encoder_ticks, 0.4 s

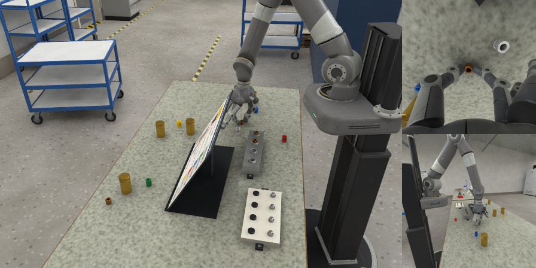R joints 37 33 3 130 -11 20 -60, 386 -223 27, 0 0 -100, 90 45 0, 17, tips 0 -22 176, 30 124 157, 0 18 179, -30 121 160. Torso joints 857. Base. Camera 616 1199 854, -2 -84 -54, -100 4 -2
2474,2418,2087,3532,1920,2272,1365,17,0,-22,176,30,124,157,0,18,179,-30,121,160,857,0,0,2048

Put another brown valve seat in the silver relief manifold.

2474,2415,2087,3533,1919,2275,1364,1,0,-15,173,30,117,163,0,6,174,-30,115,165,857,0,0,2048
